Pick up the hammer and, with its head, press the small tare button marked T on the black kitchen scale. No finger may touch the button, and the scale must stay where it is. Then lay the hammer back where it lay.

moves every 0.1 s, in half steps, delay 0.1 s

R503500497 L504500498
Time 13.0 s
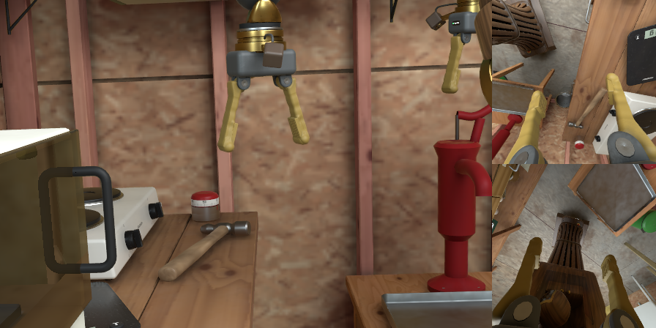C508 R600513534501600500591500541100e675457547 L506526476501600501409501459100e573432471

L499502507500498500500
L492510523501494497500
L485518546501480493500
L480526565501462487500
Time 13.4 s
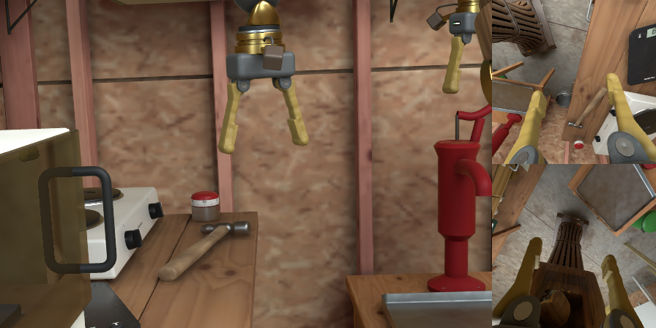C508 R600513534501600500591500541100e675457547 L506527478501600501410502457100e573433472

L478528575500446480500
L479530578502434475500
L480530576503428472500e425580564
L481528573503426471500
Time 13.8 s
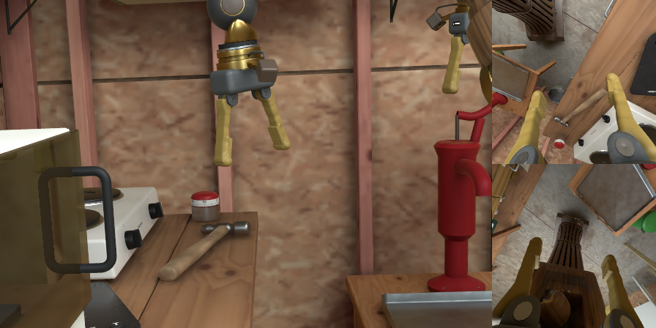C508 R600513535500600500591500541100e675457547 L502532491512599503427511432100e565440480

L480528571503426471500
L479528574503426471466
L479528574503424471500
L479526574503424471500
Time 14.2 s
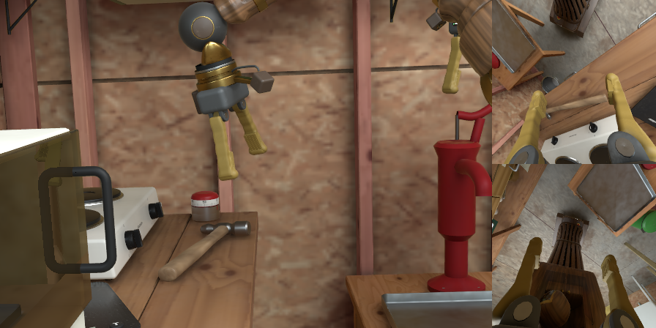C508 R600513535500600500591500541100e675457547 L499537504526596512464521409094e555449485

L479526574503424472500e441576525
L479526574503424472500e445578524
L479526574503424472500e448576522
L478526575503424471500e451576519
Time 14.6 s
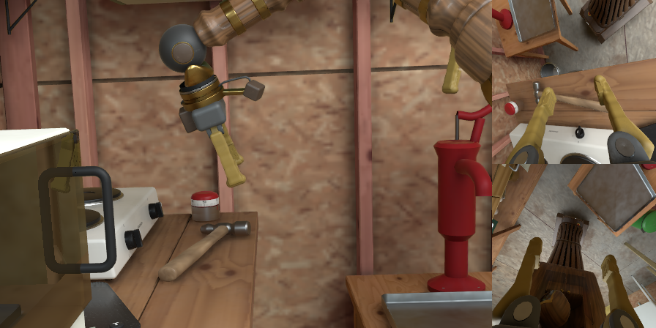C508 R600513535500600500591500541100e675457547 L495541516533591526509524403066e547457488

L478526575503424471500
L478526575503424471500
L478528575503424472500
L478528575503424472500
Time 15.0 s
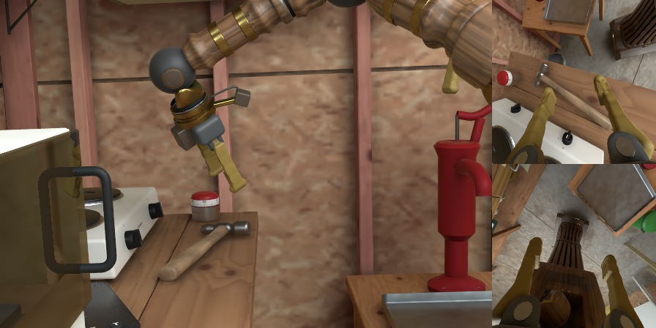C508 R600513534500600500591500541100e675457547 L491546529534585541552519417066e542465489

L479530572503424472500
L479532572503424472500e483568522
L478542577502426473500
L478554586502432475500
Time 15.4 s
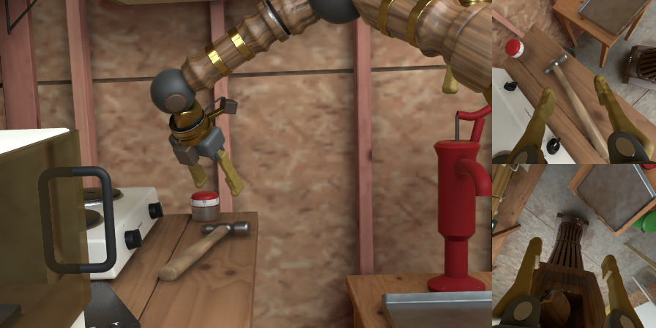C508 R600513534501600500591500541100e675457547 L487552542527579555584509446066e539471490

L481562582501448482500
L485564567502468490500
L495552545
L499536524
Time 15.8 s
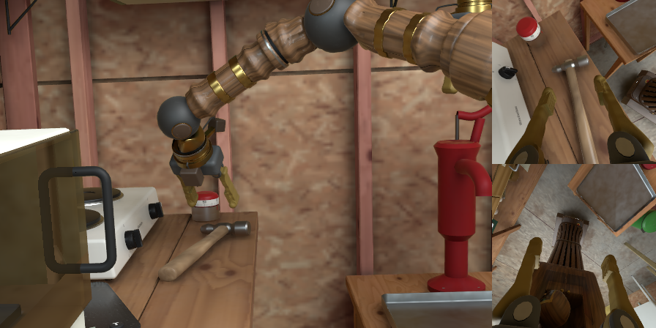C508 R600513535501600500591500541100e675457547 L483562555520577561595499470066e537481494

L501518508
hold
hold
hold
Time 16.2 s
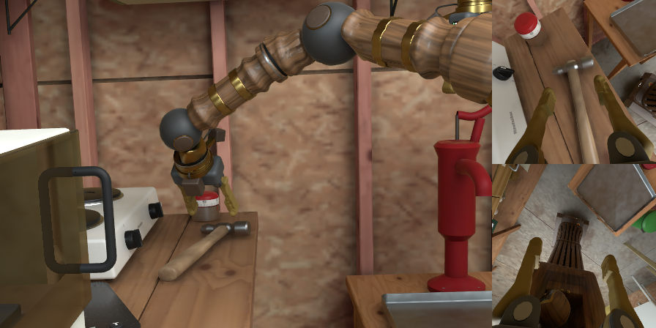C508 R600513534501600500591500541100e675457547 L483565558519577562596500472066e536486495

L504498494
hold
L505498496500500500500
hold
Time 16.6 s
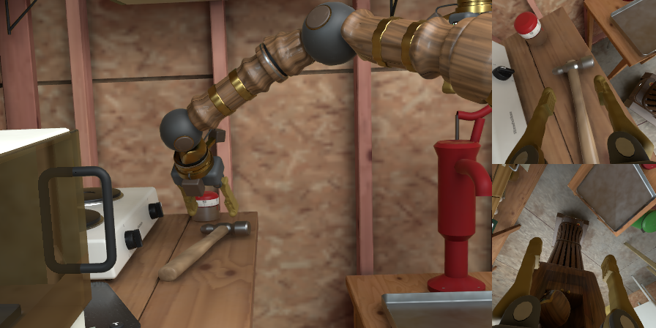C508 R600513534501600500591500541100e675457547 L483565558518577562596500472066e536486495

hold
hold
hold
hold
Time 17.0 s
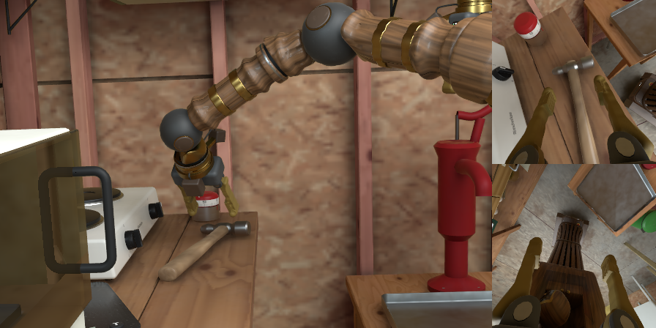C508 R600513534501600500591500541100e675457547 L483566558519577562596500472066e536486495

L503496492
L505494491
hold
hold
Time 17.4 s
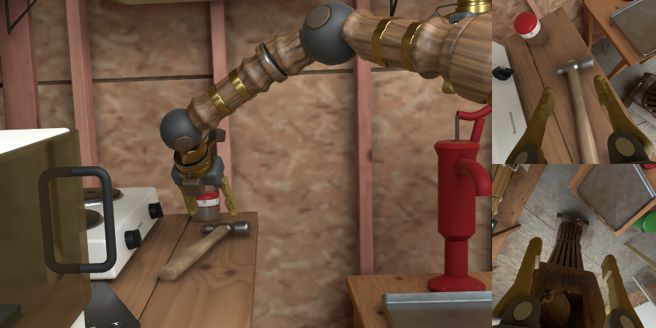C508 R600513534501600500591500541100e675457547 L483565557519577562596500472066e536486495

hold
L502498495
L503506497
L504516498
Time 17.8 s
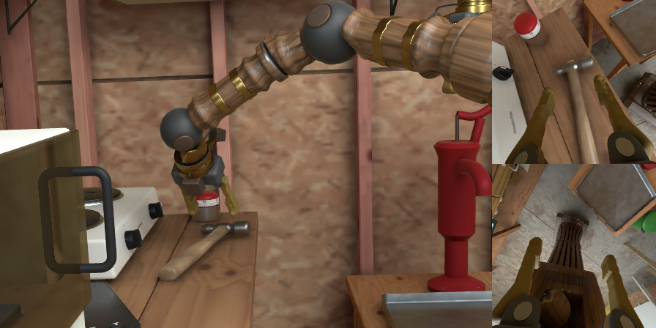C508 R600513534501600500591500541100e675457547 L483565557519577562596500472066e536485495

L504530500
L504540505
L505548507
L508548508500500500480
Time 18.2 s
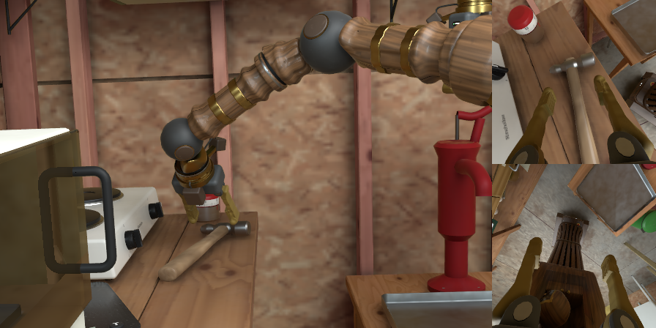C508 R600513534501600500591500541100e675457547 L483570559519577561596500472066e535489495

L507542506
L508530503
L508518499
hold
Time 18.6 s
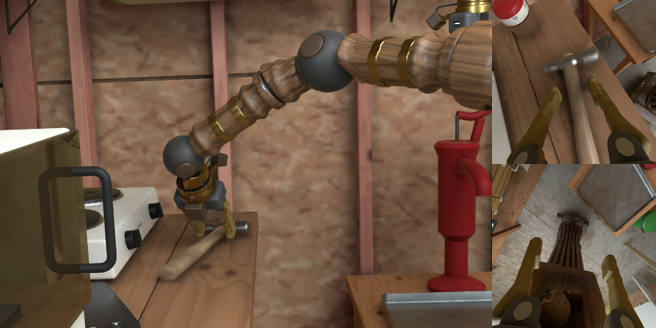C508 R600513534501600500591500541100e675457547 L484578561519577561596499471046e534496495

hold
L504496494501500502460
L503496492500500500460
L504496494500500500460
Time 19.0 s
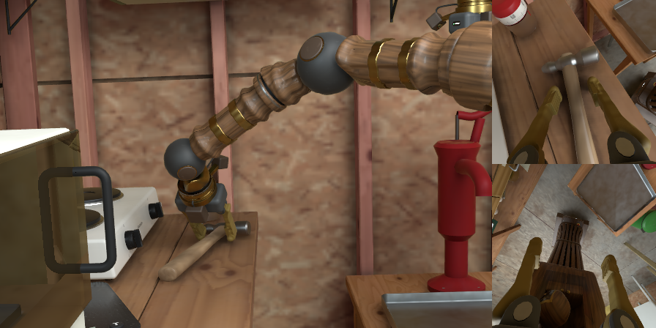C508 R600513534501600500591500541100e675457547 L484578561519577561596500471046e534496495

hold
L506496493500500500460
L505496491501500502471
hold
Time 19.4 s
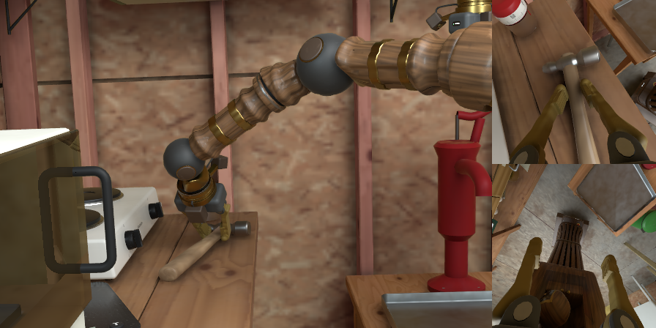C508 R600513535501600500591500541100e675457547 L484578561519577561596499471023e534497495

hold
hold
hold
L505480491e499536503
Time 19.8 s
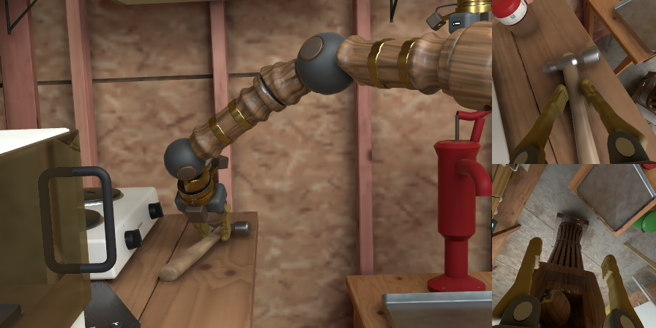C508 R600513535501600500591500541100e675457547 L484578561519577561596500471022e534496495

L503462488
L501436476499498503500
L496418460495498504500
L491402439486494513500
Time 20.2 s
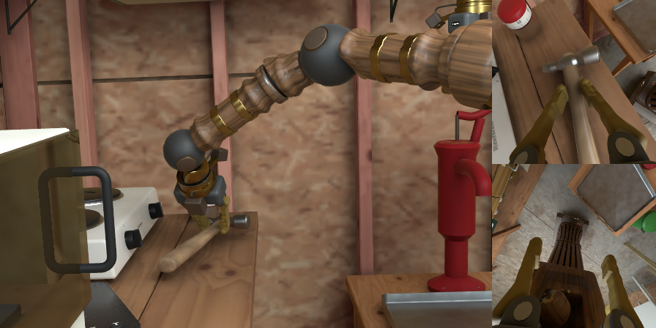C508 R600513535501600500591500541100e675457547 L483573559518578561596500472022e536493496

L485398419477492523500
L480402402468488531500
L475416385462486538500e569446525
L471434371456484540500
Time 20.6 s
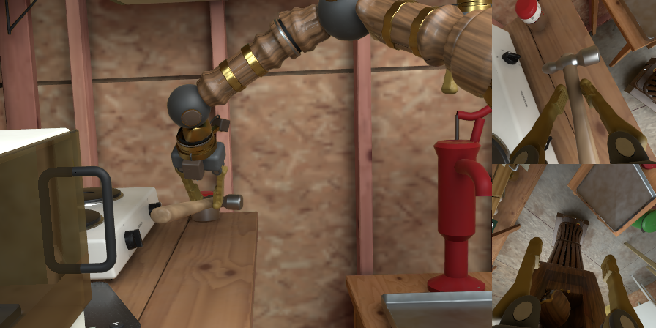C508 R600513535501600500591499541100e675457547 L480558547504586550597509476022e543477496

L469454361455484543500
L469470355453484544500
L467482351453484544500e554524536
L467488351453484544500e550542540
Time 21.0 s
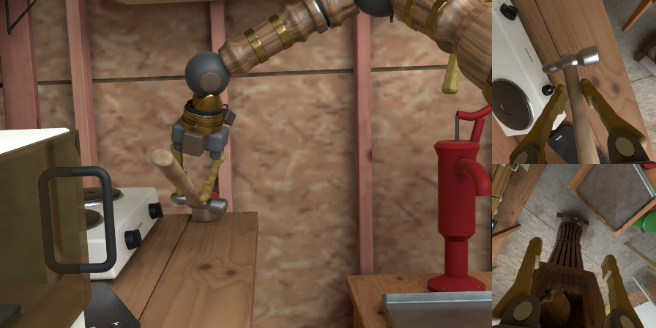C508 R600513535501600500591499541100e675457547 L475552525479594526594526480022e556468500

L469492350453482544500
L469492350453482544500
L468492348453484544500
L468490348453484544500e521578534
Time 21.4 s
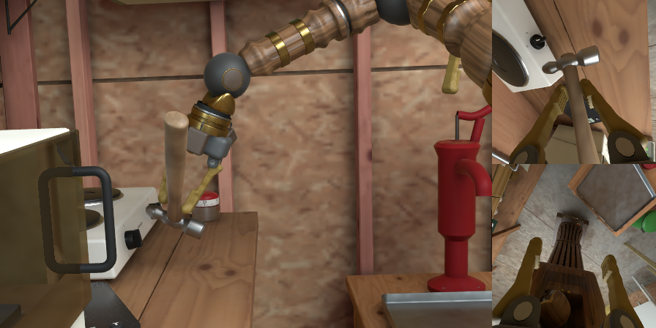C508 R600513535501600500591500541100e675457547 L470551502456590499588543480022e565471505

L470490348453484544500e514588533
L472490347453484544500e507602532
R503498497 L471490345453484544500
L471490345454484541500
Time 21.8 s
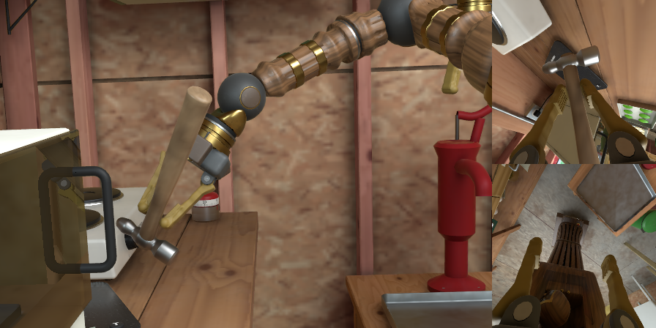C508 R600513535501600500591500541100e675457547 L465551478437573472578557475022e568479509

L472488342457484538500e464584507
L478488342467486529500e425504473
L482492362478492520500e400442445
L488502396488496514500e411448444
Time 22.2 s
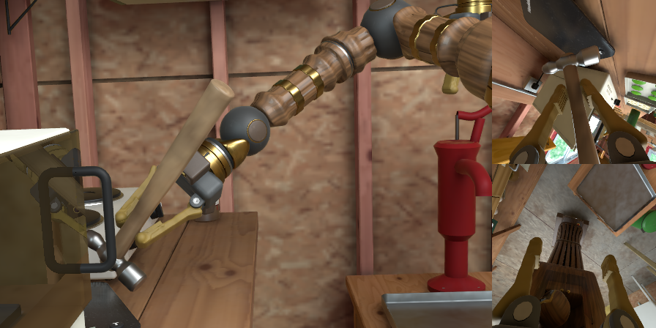C508 R600513535501600500591500541100e675457547 L460550456429551452568565467022e561484508

L498516423e441494469
L507518449496500502500e475528498
L507508471e498540516
Le510542524
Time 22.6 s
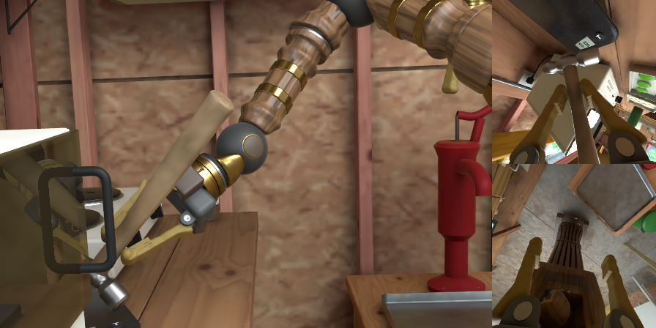C508 R600513535501600500591500541100e675457547 L458552446427547451566567465022e546472496

hold
L506496484
hold
hold
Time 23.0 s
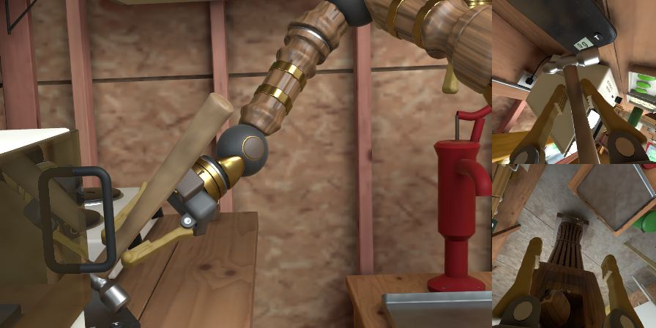C508 R600513534501600500591500541100e675457547 L458553446427547451566566465022e545472496

hold
hold
L505496487
L506498489
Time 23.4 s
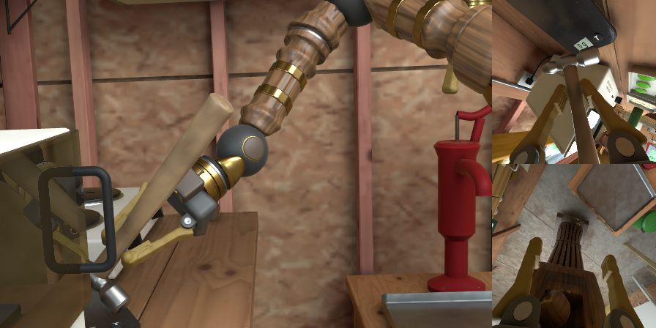C508 R600513534501600500591500541100e675457547 L458553446427547451566566465022e545472496

L505502491
L507504491
L507506491
L506506489
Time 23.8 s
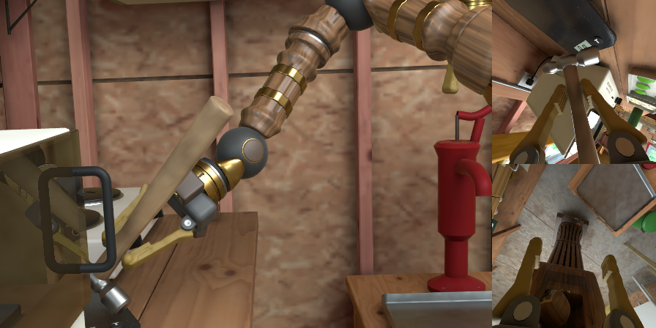C508 R600513534501600500591500541100e675457547 L458554447427547451566566465022e546473497

L507506486
L506506484
L508506483
L506506484
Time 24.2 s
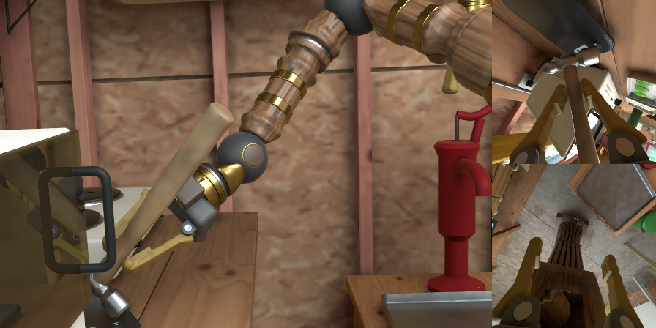C508 R600513534501600500591500541100e675457547 L458555448427547451566566465022e546475498

L506506484
L506506482
L507504482
L507506482
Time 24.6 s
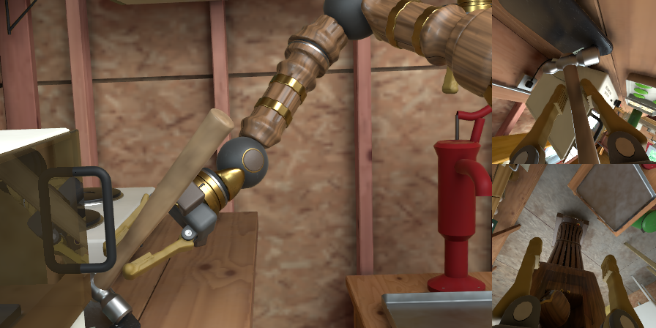C508 R600513535501600500591500541100e675457547 L458557448427547451566566465022e545476498

L506508482498498501500
L506510482
L506514482
R501500497 L504498483500500500500
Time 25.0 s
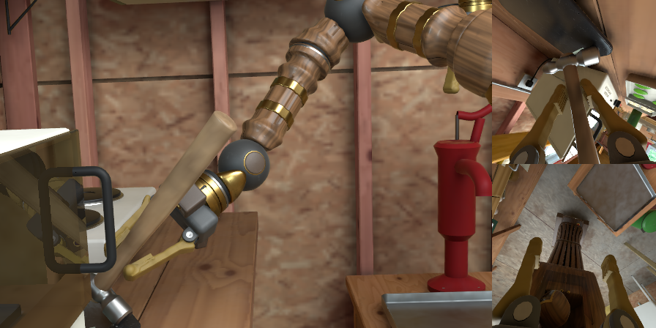C508 R601513535500600500591500541100e675457547 L458557448426546450565567465022e545477498

hold
hold
hold
hold
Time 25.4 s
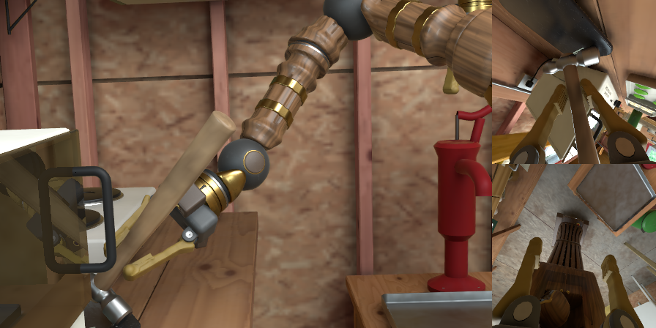C508 R601513535501600500591500541100e675457547 L458557448426546451565567465022e545477498

hold
L506482482497498499500
L506462482
L507434480499498498500
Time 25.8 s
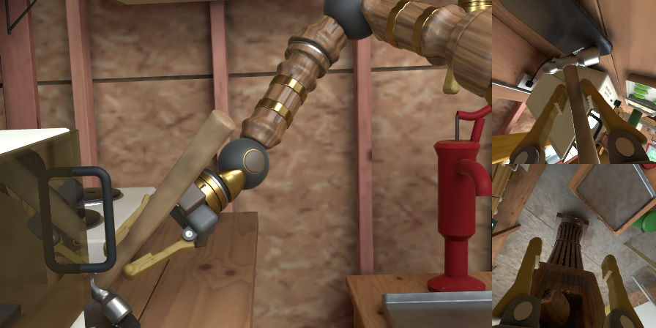C508 R600513535501600500591500541100e675457547 L458557448427547451566567465022e545476498

L508410483503500497500
L512394497509500492500
L513392529518504486500e593534560
L519412575527510482500e604564575
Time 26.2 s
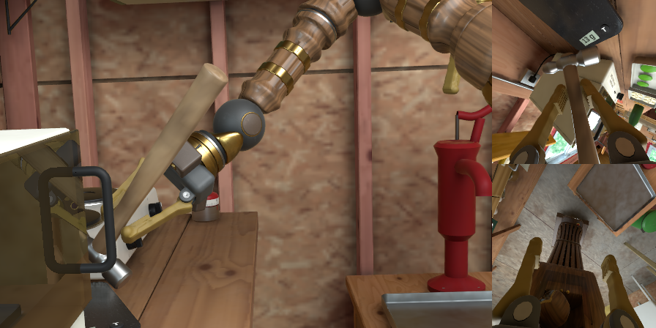C508 R600513534501600500591499541100e675457547 L458543449429551452569564467022e550468497

L529440605529512477500
L534468625530514474500
L535486633531512470500
L535496633532512469500
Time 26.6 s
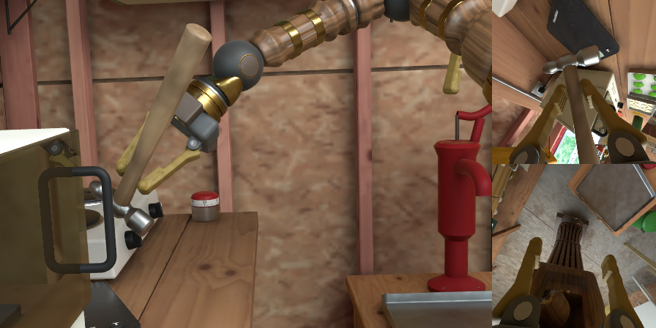C508 R600513535501600500591500541100e675457547 L461534467434568468575560472022e565470504

L536498635534512468500
L536500635534512468500e502508504
L535500637534512468500e490510502
L535500637533512466500e478510499
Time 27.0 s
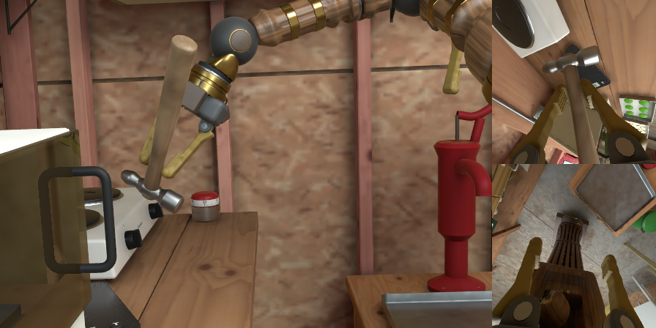C508 R600513535501600500591500541100e675457547 L467534490446583487583550478022e570468505

L535500637534512468500e470508495
L535500637534512468500e460508493
L536498637536512467500e451512493
L536498637536512467500e443518494
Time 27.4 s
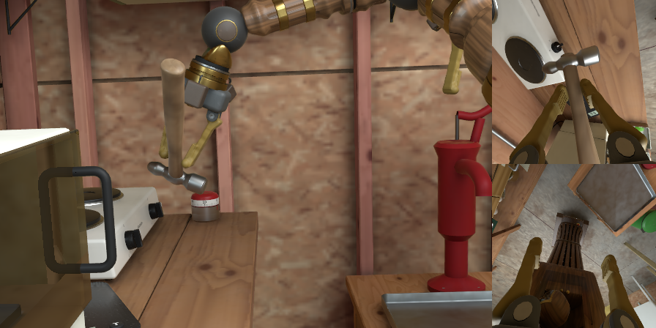C508 R600513535501600500591500541100e675457547 L472534514462592507590538480022e569466503

L536498637535512465500
L536500637535512465500
L536504635535512465500
L535522628536512467500
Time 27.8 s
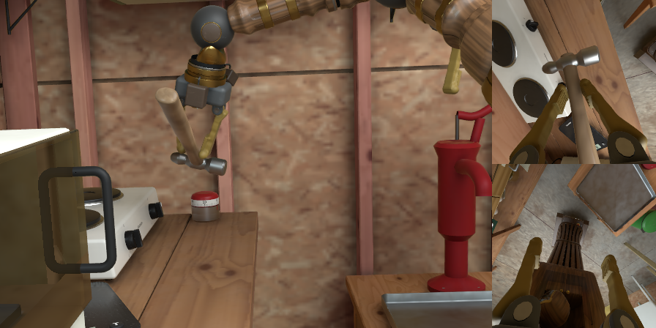C508 R600513535500600500591500541100e675457547 L477535537482595527595524479022e562465501

L533542619536512467500
L529574594536510467500e405596497
L523600569536510467500e402614494
L516620537532510469500e406626488
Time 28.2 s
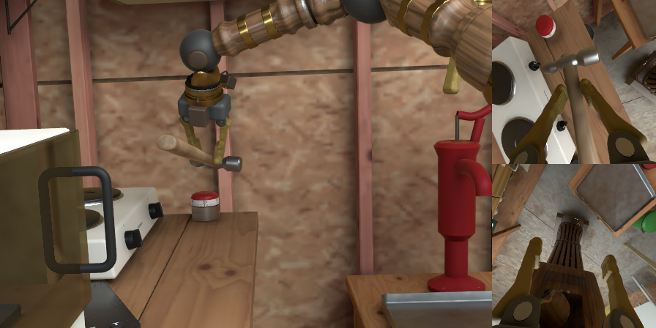C508 R600513535500600500591500541100e675457547 L482543557501589546596511475022e552470499

L511630515529508472500
L508628499522506480500
L505622491515502485500
L504602490
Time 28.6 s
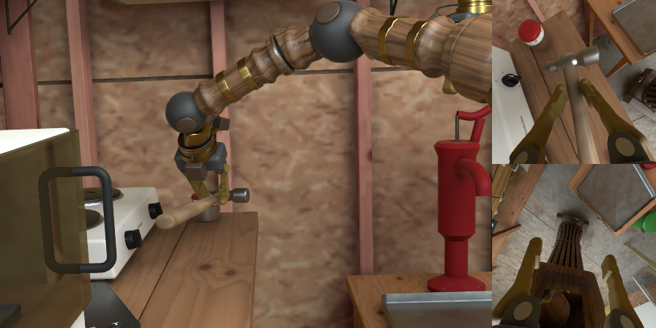C508 R600513535500600500591500541100e675457547 L484563562517580558596501471022e540485497

L503582488
L503556488
L506534489
hold
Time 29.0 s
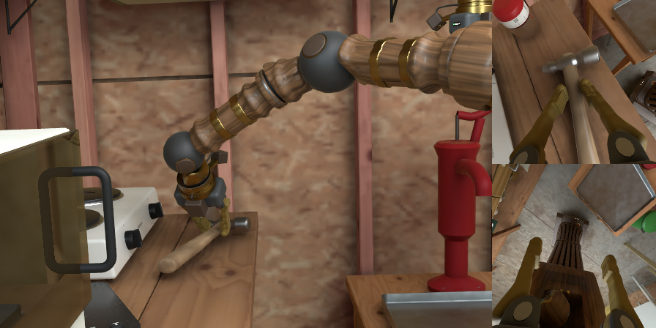C508 R600513535501600500591500541100e675457547 L483577561519578560596499471022e535496496

L507504491
hold
hold
L505498491500500500540
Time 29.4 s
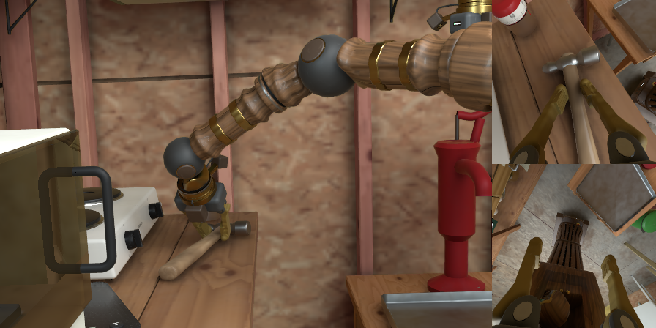C508 R600513535501600500591500541100e675457547 L484578561519577561596499471022e534497495

L506498493500500500540
L506496493500500500538
L505494491
L505490491
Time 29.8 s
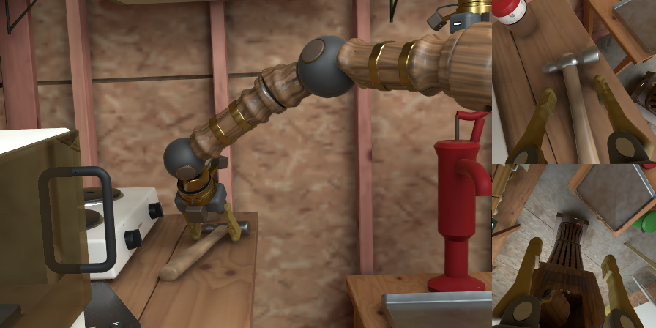C508 R600513535501600500591500541100e675457547 L484579561519577560596499471066e534498495

L505486491
L503474488
L503456481501500502534e501508502
L505428470
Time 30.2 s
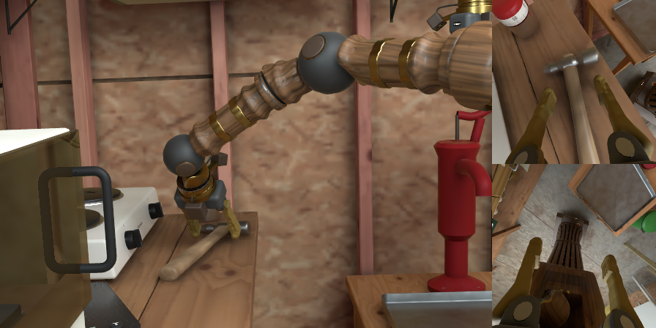C508 R600513535501600500591500541100e675457547 L483576561519577560596499471069e534496495

L509404459
L517388449
L527386445
L531404450e526442500
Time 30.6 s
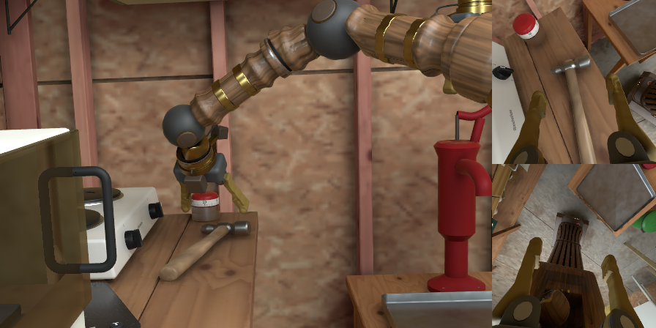C508 R600513535501600500591500541100e675458547 L485562555518577561596500471100e538484495

L527428462
L519456474
hold
hold
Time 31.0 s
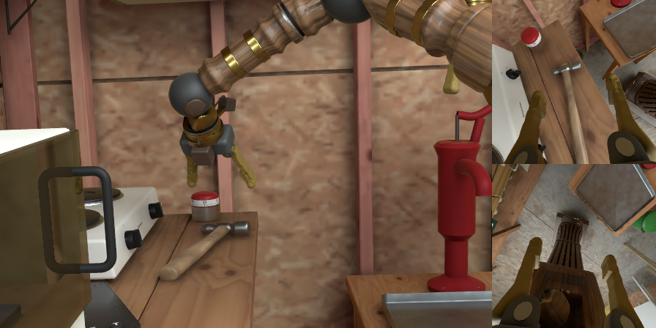C508 R601513535501600500591500541100e675457547 L489551550518577561596500471100e544471494

hold
L503498497
hold
hold
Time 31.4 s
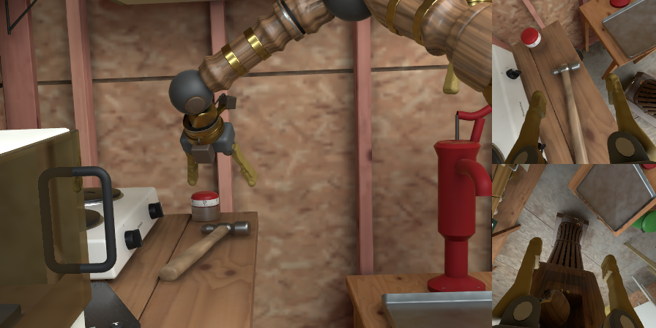C508 R601513535501600500591500541100e675457547 L489550549518577561596500471100e544470494

hold
hold
hold
hold
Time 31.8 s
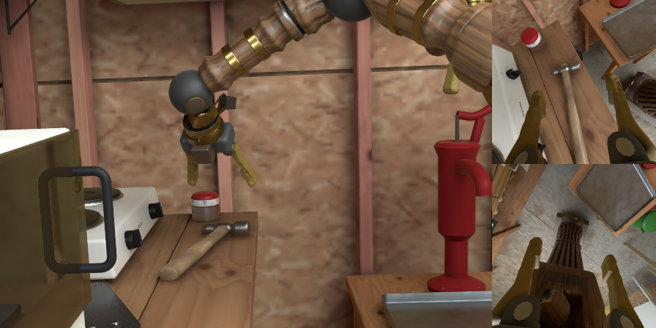C508 R601513535501600500591500541100e675457547 L489550549519577561596500471100e544470494

done
